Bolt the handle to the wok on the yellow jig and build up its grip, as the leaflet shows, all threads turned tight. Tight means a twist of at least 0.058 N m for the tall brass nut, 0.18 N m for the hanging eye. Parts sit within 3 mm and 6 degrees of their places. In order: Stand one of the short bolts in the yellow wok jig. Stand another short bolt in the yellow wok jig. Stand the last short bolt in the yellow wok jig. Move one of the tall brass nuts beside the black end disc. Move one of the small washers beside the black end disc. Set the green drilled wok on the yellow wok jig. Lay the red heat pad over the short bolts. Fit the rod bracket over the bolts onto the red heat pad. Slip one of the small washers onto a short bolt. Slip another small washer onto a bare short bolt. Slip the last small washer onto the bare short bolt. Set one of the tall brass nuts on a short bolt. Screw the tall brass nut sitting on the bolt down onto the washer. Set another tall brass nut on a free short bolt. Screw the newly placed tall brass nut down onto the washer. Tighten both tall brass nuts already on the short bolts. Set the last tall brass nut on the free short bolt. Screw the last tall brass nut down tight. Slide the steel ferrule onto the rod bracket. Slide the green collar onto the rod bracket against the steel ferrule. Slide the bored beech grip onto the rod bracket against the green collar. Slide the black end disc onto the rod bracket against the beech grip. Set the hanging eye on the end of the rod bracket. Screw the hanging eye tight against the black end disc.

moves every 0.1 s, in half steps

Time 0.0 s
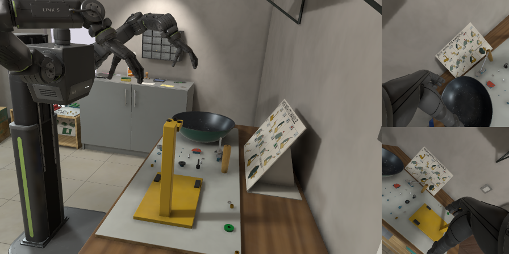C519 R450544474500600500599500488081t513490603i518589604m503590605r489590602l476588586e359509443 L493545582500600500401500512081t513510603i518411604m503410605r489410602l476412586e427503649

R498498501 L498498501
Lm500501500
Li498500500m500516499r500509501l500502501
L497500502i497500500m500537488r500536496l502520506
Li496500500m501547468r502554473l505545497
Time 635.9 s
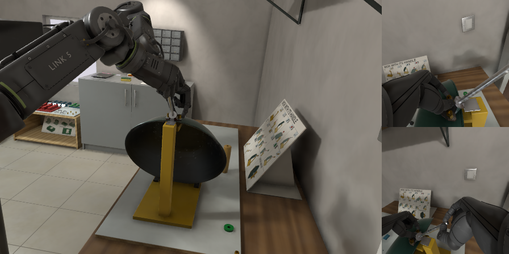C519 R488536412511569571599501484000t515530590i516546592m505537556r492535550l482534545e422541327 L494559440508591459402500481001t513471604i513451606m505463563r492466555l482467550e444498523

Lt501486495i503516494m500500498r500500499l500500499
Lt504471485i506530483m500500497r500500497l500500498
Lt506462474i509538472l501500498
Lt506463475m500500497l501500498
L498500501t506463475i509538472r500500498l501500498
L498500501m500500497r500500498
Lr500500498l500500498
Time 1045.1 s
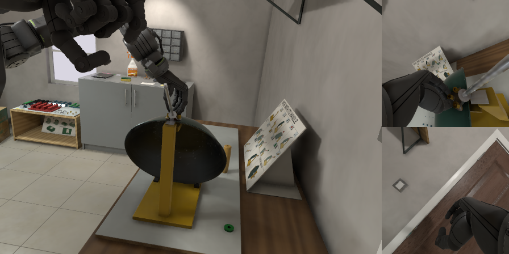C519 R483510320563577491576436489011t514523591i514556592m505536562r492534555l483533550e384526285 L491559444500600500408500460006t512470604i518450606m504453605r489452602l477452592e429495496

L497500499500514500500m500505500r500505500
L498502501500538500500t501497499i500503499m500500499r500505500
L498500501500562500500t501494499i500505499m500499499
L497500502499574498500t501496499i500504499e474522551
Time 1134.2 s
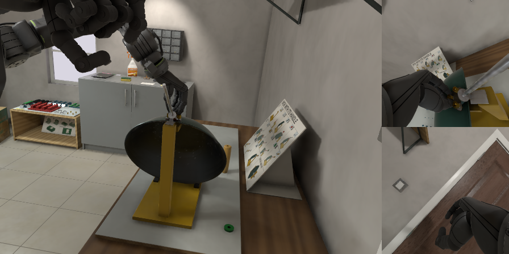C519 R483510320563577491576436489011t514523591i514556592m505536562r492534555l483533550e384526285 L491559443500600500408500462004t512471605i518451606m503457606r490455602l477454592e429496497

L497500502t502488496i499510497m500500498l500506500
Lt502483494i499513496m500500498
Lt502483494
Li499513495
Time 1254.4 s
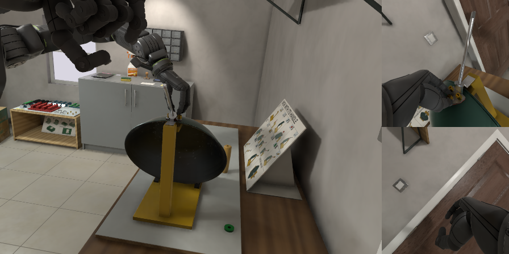C519 R483510320563577491576436489011t514523591i514556592m505536562r492534555l483533550e385526285 L492559443504598483409510540002t512468604i518451606m504456604r489459602l477458592e418508516

Lt503484494i499511496m500501500
Lt503480492i499513495m500502499
Lm500503499
Lt504479491i500514494
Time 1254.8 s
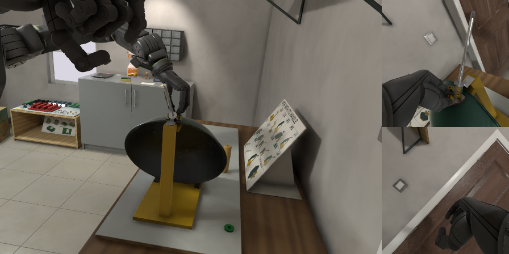C519 R483510320563577491576436489011t514523591i514556592m505536562r492534555l483533550e385526285 L492559443504598483409510540000t511467604i517451606m504458603r489459602l477458592e418508516

hold
hold
hold
hold
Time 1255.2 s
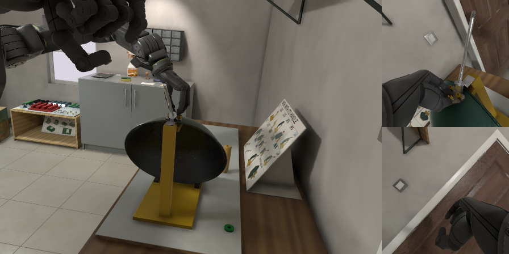C519 R483510320563577491576436489011t514523591i514556592m505536562r492534555l483533550e385526285 L492559444504598483409510540000t511467604i520451606m503458603r489459602l477458592e418508516

hold
hold
Lt506480491i497514494
hold
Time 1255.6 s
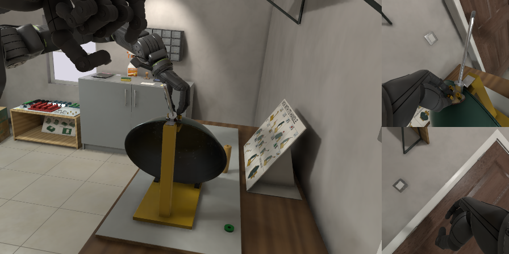C519 R483510320563577491576436489011t514523591i514556592m505536562r492534555l483533550e385526285 L492559444504598483409510540000t511466604i519451606m503458603r489459602l477458592e418508516

hold
L500496500500510500500
L500496500500518500500
L500496500499516498500
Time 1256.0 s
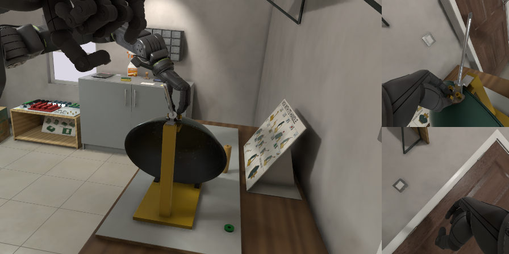C519 R483510320563577491576436489011t514523591i514556592m505536562r492534555l483533550e385526285 L492559444503599483411510545000t511467604i518451606m503458603r489459602l477458592e419509516

L499498498499510498500
L499498498
hold
hold
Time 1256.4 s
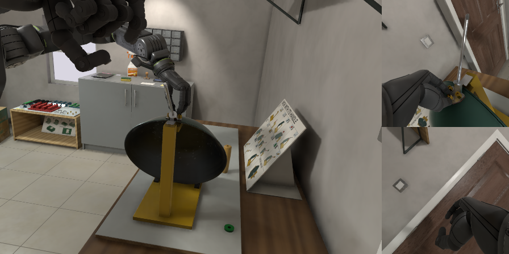C519 R483510320563577491576436489011t514523591i514556592m505536562r492534555l483533550e385526285 L492559444503598483413511547000t511467604i518451606m503458603r489459602l477458592e418509516

L499498498500510500500
L500498500500518500500
L502498499500518500500
Le504496495
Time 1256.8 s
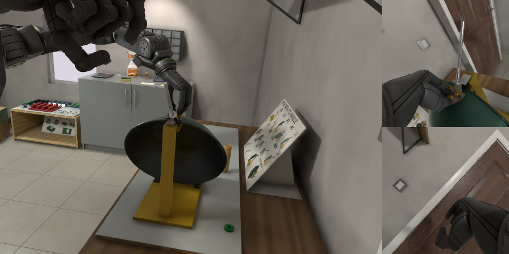C519 R483510320563577491576436489011t514523591i514556592m505536562r492534555l483533550e385526285 L492559444501598482417511554000t512467604i518451606m503459603r489459602l477458592e419510516

hold
hold
hold
L499500498
